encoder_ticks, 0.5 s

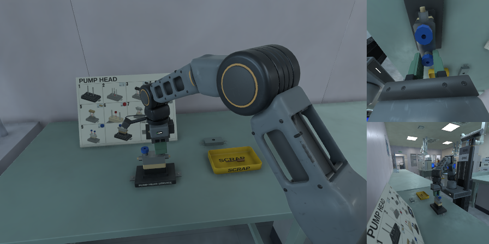R joints -36 35 82 0 63 119, 485 310 128, 0 0 -100, 99 13 0, 24. Torso joints 456. Base. Camera -86 253 544, 87 -3 -49, -5 -100 -2
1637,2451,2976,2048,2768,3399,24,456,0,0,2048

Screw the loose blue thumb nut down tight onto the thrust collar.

1638,2449,2980,2050,2761,3969,0,456,0,0,2048
